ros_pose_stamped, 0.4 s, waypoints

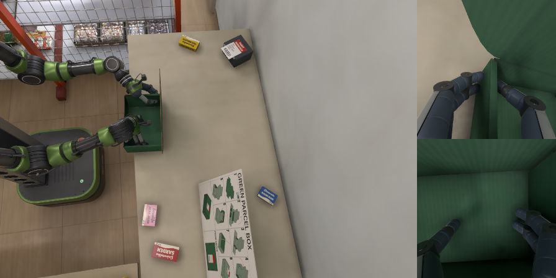R 615 -62 821, 27 -4 -96, -3 -100 3, 89, tips 0 -53 146, 12 55 146, -12 51 146. L 686 100 847, 74 -23 -63, -6 -96 28, 14, tips 0 18 144, 12 -12 145, -12 -16 145. Base. Camera 749 -535 2103, 12 30 -95, 99 -14 8
right_pose: {position: {x: 0.6149, y: -0.0622, z: 0.8211}, orientation: {x: 0.991, y: -0.014, z: 0.135, w: 0.017}}
right_gripper: {position: 0.0890}
right_thumb: {thumb_x: 0.0000, thumb_y: -0.0530, thumb_z: 0.1458}
right_index: {index_x: 0.0115, index_y: 0.0548, index_z: 0.1465}
right_middle: {middle_x: -0.0115, middle_y: 0.0513, middle_z: 0.1463}
left_pose: {position: {x: 0.6857, y: 0.0999, z: 0.8474}, orientation: {x: 0.903, y: 0.032, z: 0.405, w: 0.142}}
left_gripper: {position: 0.0142}
left_thumb: {thumb_x: 0.0000, thumb_y: 0.0175, thumb_z: 0.1436}
left_index: {index_x: 0.0115, index_y: -0.0115, index_z: 0.1446}
left_middle: {middle_x: -0.0115, middle_y: -0.0160, middle_z: 0.1454}
base: {forward: 0.0000, left: 0.0000, turn_left: 0.000}

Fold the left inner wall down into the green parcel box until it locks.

right_pose: {position: {x: 0.6126, y: -0.0633, z: 0.8124}, orientation: {x: 0.991, y: -0.014, z: 0.131, w: 0.020}}
right_gripper: {position: 0.0925}
right_thumb: {thumb_x: 0.0000, thumb_y: -0.0552, thumb_z: 0.1451}
right_index: {index_x: 0.0115, index_y: 0.0542, index_z: 0.1462}
right_middle: {middle_x: -0.0115, middle_y: 0.0547, middle_z: 0.1466}
left_pose: {position: {x: 0.6872, y: 0.1061, z: 0.8525}, orientation: {x: 0.883, y: 0.082, z: 0.392, w: 0.246}}
left_gripper: {position: 0.0000}
left_thumb: {thumb_x: 0.0000, thumb_y: -0.0043, thumb_z: 0.1338}
left_index: {index_x: 0.0115, index_y: -0.0031, index_z: 0.1407}
left_middle: {middle_x: -0.0115, middle_y: 0.0018, middle_z: 0.1383}
base: {forward: 0.0002, left: 0.0000, turn_left: 0.000}
